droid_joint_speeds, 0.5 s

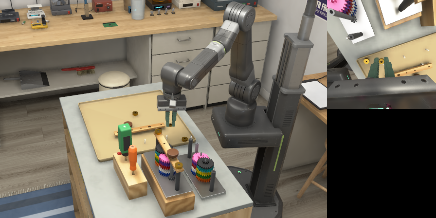R joints -44 30 77 1 73 -45, 439 302 144, 0 0 -100, 100 -2 0, 12. Torso joints 393. Base. Camera 657 1629 1084, -12 -83 -55, -99 12 3

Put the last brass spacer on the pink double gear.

[-0.43, 0.07, -0.20, 0.00, 0.12, 0.43, 1.00, 0.000, 0.000, 0.000, 0.000]
